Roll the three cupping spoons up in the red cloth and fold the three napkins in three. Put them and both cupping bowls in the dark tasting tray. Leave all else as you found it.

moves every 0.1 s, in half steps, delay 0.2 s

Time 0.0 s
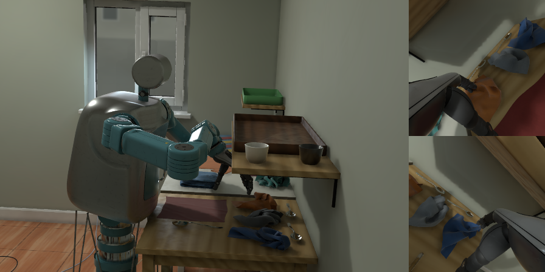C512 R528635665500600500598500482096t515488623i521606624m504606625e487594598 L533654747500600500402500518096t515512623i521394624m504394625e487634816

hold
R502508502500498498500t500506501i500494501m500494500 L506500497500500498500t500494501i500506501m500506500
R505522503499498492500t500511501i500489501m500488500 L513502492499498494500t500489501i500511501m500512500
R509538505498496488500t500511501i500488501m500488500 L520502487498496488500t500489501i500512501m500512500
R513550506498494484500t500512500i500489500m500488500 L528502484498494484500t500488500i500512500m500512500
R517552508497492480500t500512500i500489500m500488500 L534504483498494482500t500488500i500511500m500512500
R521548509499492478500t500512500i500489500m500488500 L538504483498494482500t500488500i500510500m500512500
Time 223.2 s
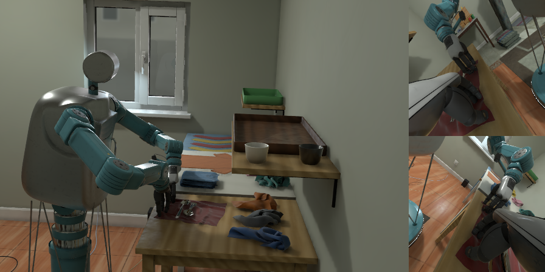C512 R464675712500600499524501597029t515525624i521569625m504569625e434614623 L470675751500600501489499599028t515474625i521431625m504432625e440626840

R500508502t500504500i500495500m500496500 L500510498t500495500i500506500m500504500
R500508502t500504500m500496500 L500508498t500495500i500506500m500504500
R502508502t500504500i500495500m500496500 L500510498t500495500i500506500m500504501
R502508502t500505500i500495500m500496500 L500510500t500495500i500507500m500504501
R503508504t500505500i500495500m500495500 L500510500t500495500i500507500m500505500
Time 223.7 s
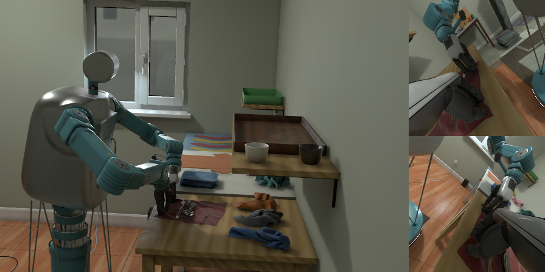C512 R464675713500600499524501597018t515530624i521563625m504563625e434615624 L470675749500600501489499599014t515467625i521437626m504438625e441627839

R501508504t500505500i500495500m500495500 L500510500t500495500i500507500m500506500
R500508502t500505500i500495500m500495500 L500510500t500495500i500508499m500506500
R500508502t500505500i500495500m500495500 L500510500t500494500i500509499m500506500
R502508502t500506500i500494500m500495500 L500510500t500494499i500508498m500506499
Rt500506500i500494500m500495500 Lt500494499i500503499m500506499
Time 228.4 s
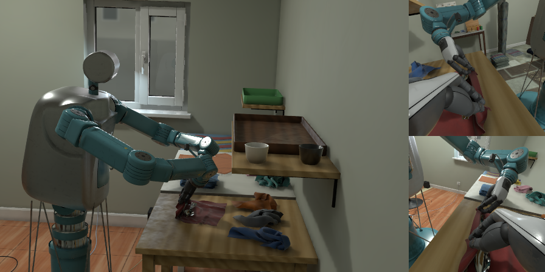C512 R484664713449586503520508598000t514542625i522551626m504552626e451612643 L485666748450586502490492599000t513458625i522449626m504447627e457622818

R524510501499500508500 L518508498501500508500
R524512501501500508500 L516510498501500508500
R524514501501500508500 L516510498501500508500
R522514501499500506500 L516510498501500506500
R518514501499500506500 L516510498501500506500
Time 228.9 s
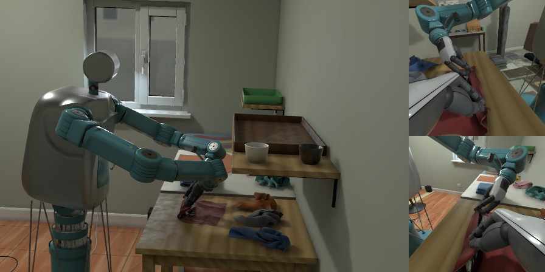C512 R490666713443582503520510598000t514542625i522551626m504552626e455613653 L489668747443582503491490599000t513458625i522449626m504447627e459620810

R514512500 L510508499
R510508501500500502500 L506506499501500504500
R504504499 L504504499
hold
hold
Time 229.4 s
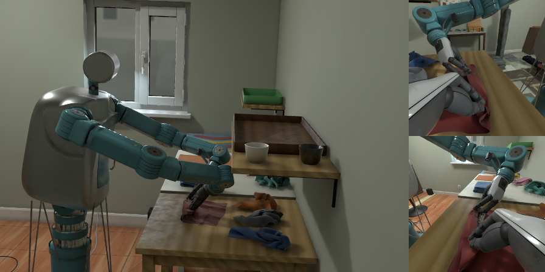C512 R495669713439579504519510598000t514542625i522551626m504552626e458613664 L492670747439579503492489599000t513458625i522449626m504447627e461619803

hold
hold
hold
R500500500500500502500
hold
hold
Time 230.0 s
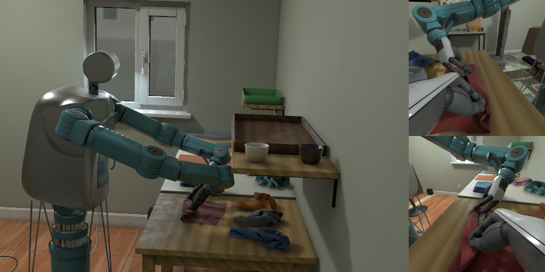C512 R495669713439579504519511598000t514542625i522551626m504552626e458613664 L493670747438579503492489599000t513458625i522449626m504447627e461619802

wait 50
R504500499500500498500 L504500499500500498500
R506500499499500494500 L508500501499500494500
R506500499499500492500 L510498501499500494500
R506500499499500494500 L510498501501500494500
R506500501499500494500 L512500498501500494500
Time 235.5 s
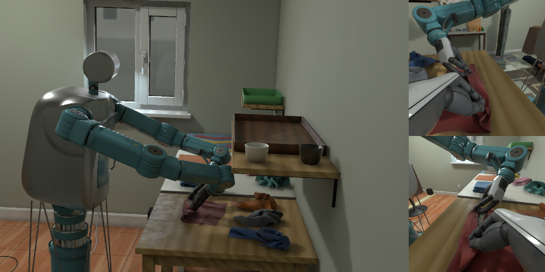C512 R495669713440580503519510598000t514542625i522551626m504552626e458613665 L493670747440580503491490599000t513458625i522449626m504447627e462619802

R506500501499500494500 L510500499499500494500
L506500499499500496500
R502500500
hold
hold
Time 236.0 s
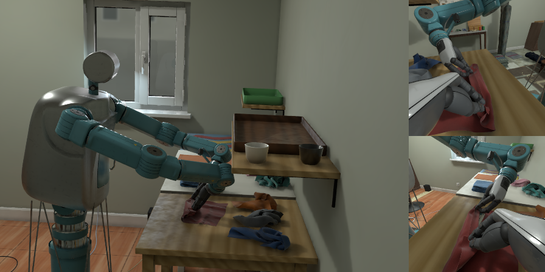C512 R497669713444583503520510597000t514542625i522551626m504552626e458613663 L496670747444583503491490599000t513458625i522449626m504447627e462618801

hold
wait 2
Rt504522491i498486494m501492496 Lt504479491i498515493m500507495
Rt502505497i499502499m500502498 Lt503495497i499501498m500498497
Rt501490499i499511500m500511499 Lt502510500i500489500m500489499
Rt501487500i499516501m500512499 Lt503514500i502486500m500489499
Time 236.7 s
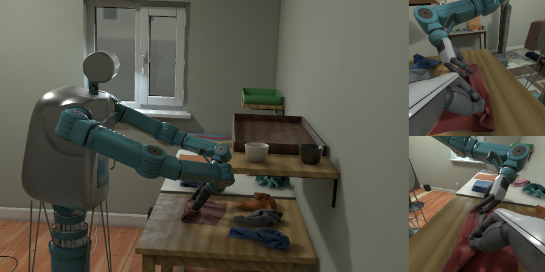C512 R497669713444583503520510597000t514542625i522551626m504552626e458613663 L496670747444583503491490599000t513458625i521449626m504447626e462618801

Rt501485500i499512499m500510500 Lt503515500i501487499m500491500
Rt500493500i499505499m500504500 Lt501507500i500494499
Rt500498500i500500499 Lt500502500i500499500m500499500
Ri500499500
Lt500499500
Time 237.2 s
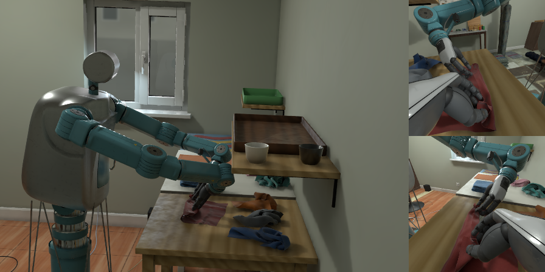C512 R497669713444583503520510597022t515528624i521566625m504565625e458613663 L496670747444583503491490599023t515472624i521434625m504435625e462618801

Lt500497500
Lt500493499i499503499m500501500
Lt501489497i499505498m500503499
Lt500502500i500500501m500500501
R502496500502500498500 L502496500500500498500i500498501
R506482497501500492500 L506482501499500492500m500499501
R509472493500500484500e498482456 L512470502498502484500t500503501i500499500
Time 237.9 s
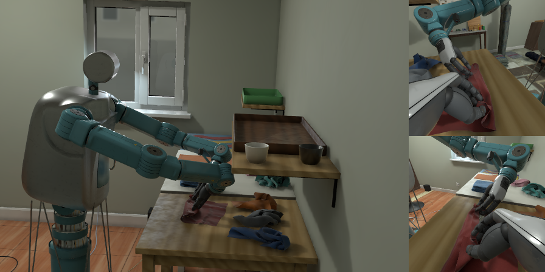C512 R497669713444583503520510597022t515528624i521565625m504565625e458613663 L496670747444583503491490599012t516464622i521438624m504436625e462618801

R512468488499500480500 L515468504499502480500
R512474486499500478500 L517472504499502478500
R512480486501500478500 L519478503497504478500
R512484484501498478500 L519482503497504476500e501488524
R512486482499498476500 L519484503497506476500e501488524
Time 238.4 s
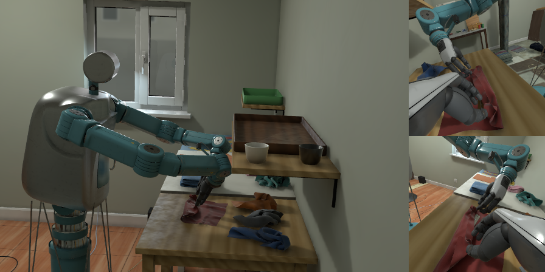C512 R500663710458591502521507597022t515528624i521565625m504565625e457609654 L500664747458591503491493599021t515471624i521435625m504435626e462616808

R509488481499498476500 L517486504497506478500
R507492479499498478500 L517490504497504478500
R507492477501498478500 L518490501497504476500
R507494477501498478500 L517494504497504478500
R505498479499500480500 L514496502498504482500
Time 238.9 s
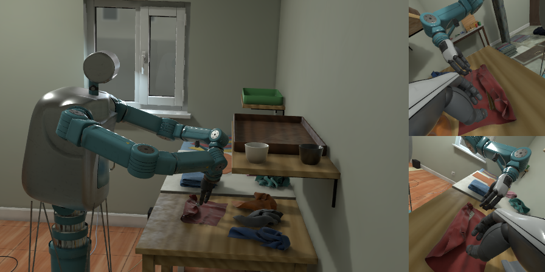C512 R503660706476597501520504598022t515528624i521565625m504565625e453607644 L505660748476597502494497600021t515471624i521435625m504435626e462614813

R504500483500500486500 L510498503498504486500
R502500488499498492500 L506498501499502490500
R501498494499498496500 L504500501499500494500
R500498498500500498500
R500500500
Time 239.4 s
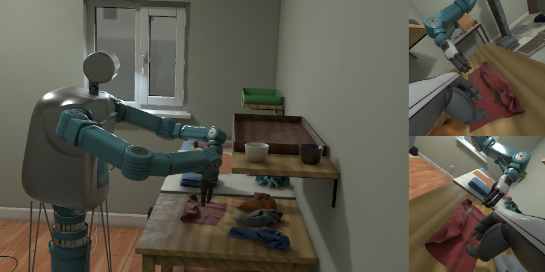C512 R505660701491600501520501598022t515528624i521565625m504565625e449607637 L509659748491600500497499600021t515471624i521435625m504435626e461614817

hold
Rt500501500i500499500m500499500 L498500500t500498500i500502500m500502500
R489500508499500496500t500504500i500496500m500495500 L486500498499500496500t500495500i500505500m500506500
R476500517498500488500e487492480 L471500498500498488500i500505500
R465500525500502482500t500504500i500496500m500495500 L457500498500498482500t500496500i500505500m500505500
R458498530499502478500t500504500i500496500m500496500 L447500497497496478500i500502500m500501500
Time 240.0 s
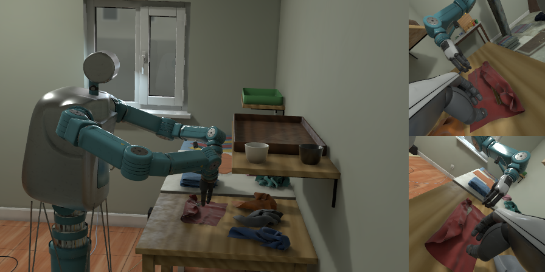C512 R505660702493600501520501598019t515530624i521564625m504564625e449607636 L508659748493600500497499600017t515469624i521437625m504438626e460615818

R456502530499502478500i500496500 L445502498497496478500t500495499i500504499m500503499
R457500528499500478500t500499500i500499500m501500500 L447500497499496478500t500499500i500502500m500501500
R457502526499500478500t501507498i500495498m500497499 L451500497499496478500t500498499i500502499m500502499
R457502524499502476500t500502500i500499500m500499500 L453504498497496478500t501491497i500506498m500503498
R459512522499502476500t500506498i500496499m500498499 L454514500497496478500t500501500i501500500m500501500
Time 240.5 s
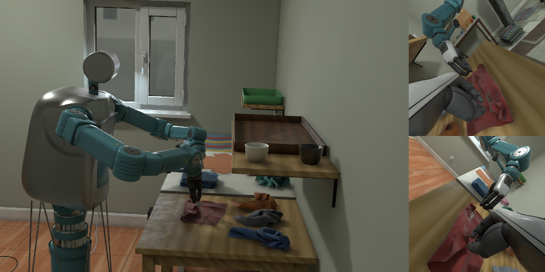C512 R495660709512599499521498598008t515534624i521558625m504558625e444606629 L496659748512599500494501600005t515464624i521443625m504443625e452618831

R460524520499502478500t501512496i499492497m500496498 L456524500497496478500t500497500i500502500m500501500
R472532514500502482500t500498501i500502501m500501501 L467532498498496482500t500494498i499504498m500502499
R485534508500500488500t500501500i500499500m500499500 L484534498498498486500t499502501i500498501m500499501e479518511
R501530504501500494500t500494502i501503501m500502501 L498532498m500498501
R508526501t500497502 L506528499500500498500
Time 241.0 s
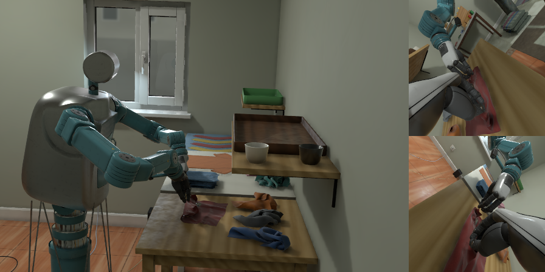C512 R486664714531595498522495597000t515542622i521553624m504555624e439611626 L486664747531595498490505599000t516459623i521447624m504445624e444623839

R508516499t500497501i500503501m500502501 L506516499t500502501
hold
R500500500 L500502500
hold
hold
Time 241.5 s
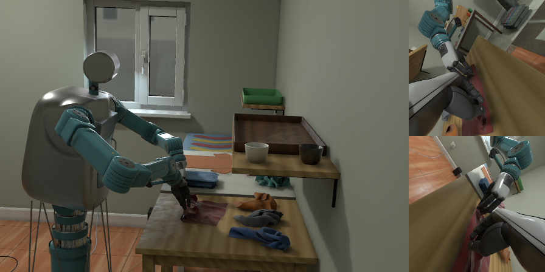C512 R486669714534594498522494597005t515537624i521557625m504557625e438614626 L486669747534594498490506599005t515463624i521444625m504443625e442625839

hold
hold
hold
R508500499 L506500501
R514500498e508490503 L512498500
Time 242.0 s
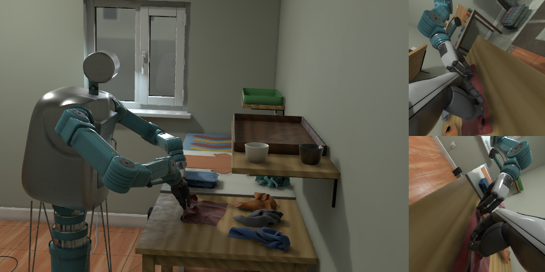C512 R486669715534594498522494597005t515537624i521557625m504557625e438614626 L486669747534594498490506599005t515463625i521444625m504443625e442625839

R520500497 L520498499
R524500499 L524500499
R526500498 L526500498
R526500496 L524500499
R526500496 L524500499
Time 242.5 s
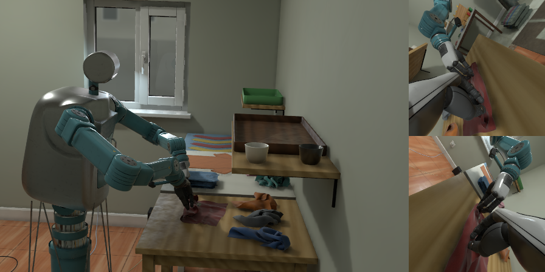C512 R490669714534594498522494597005t515537624i521557625m504557625e440613627 L490669747534594498490506599005t515463625i521444625m504443625e444625837

R526500496 L524500499
R526500496 L524500499500500502500
R524500497501500504500 L524500501501500504500
R524502497499500510500 L524502501501500510500
R526504496500500514500 L524504501500500514500
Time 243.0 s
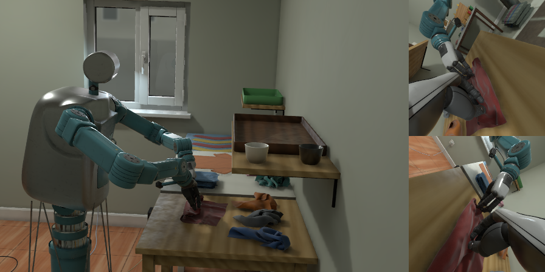C512 R496669713534594498522494597005t515537624i521557625m504557625e442611629 L496669747534594498490506599005t515463625i521444625m504443625e447624835

R526506496500500516500 L524506501500498516500
R524508497500500518500 L524506499500500516500
R523508495500500516500e519492522 L526506498502500516500
R524506497502500514500e517494522 L524508499502500516500
R522508497502500514500 L522508499500500514500
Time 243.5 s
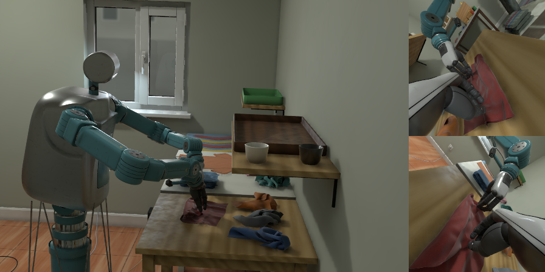C512 R503671712521598498523497597005t515537624i521557625m504557625e447609634 L502671747522598498489504599005t515463625i521444625m504443625e451622830

R520508497502500512500 L518506500500500512500
R514508498501500508500 L514506498501500508500
R510504499501500506500 L510504499501500506500
R506502499
hold
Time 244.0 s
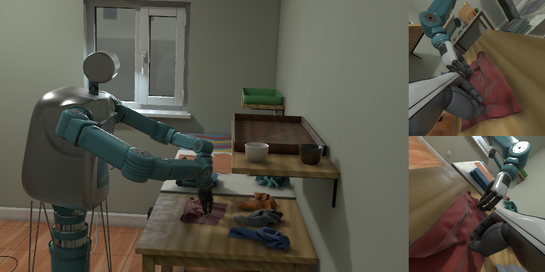C512 R507672712511599500523498597005t515537624i521557625m504557625e450610639 L507672747510599499489502599005t515463625i521444625m504443625e455621824

hold
hold
R507494491499502504500t500494500i500506500m500506500 L512494496500500502500t500505500i500495500m500495500
R512488482499504506500t500488500i500511500m500511500 L523488493501500506500t500511500i500489500m500489500
R517484475501506508500t500486500i500513500m500513500 L533486489501502510500t500514500i500486500m500486500
